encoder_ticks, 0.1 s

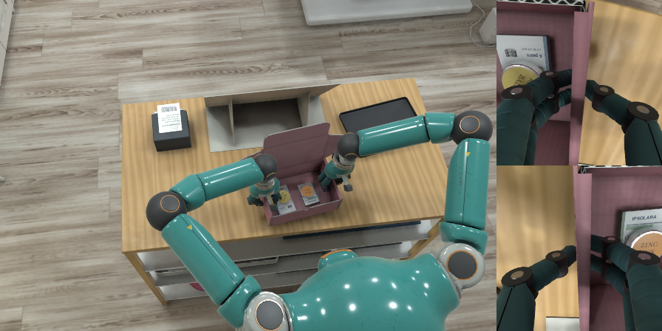R joints 124 57 -111 113 104 -58 -18, 441 -118 888, 0 5 -100, -2 100 5, 4, tips 0 -9 144, 12 12 146, -12 12 146. L joints 111 57 -93 112 97 -70 -14, 440 105 886, 0 -4 -100, 0 100 -4, 4, tips 0 11 145, 12 -10 146, -12 -10 146. Torso joints 440. Base. Camera -97 322 2203, 45 -14 -88, -27 -96 1
3457,2699,788,3330,3226,1390,1838,4,0,-9,144,12,12,146,-12,12,146,3307,2699,987,3319,3146,1256,1890,4,0,11,145,12,-10,146,-12,-10,146,440,0,0,2048

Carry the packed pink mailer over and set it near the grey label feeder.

3458,2699,788,3330,3225,1389,1838,0,0,11,133,12,-6,138,-12,-6,138,3307,2700,987,3320,3146,1255,1890,0,0,-10,133,12,8,138,-12,8,138,440,-7,22,2029
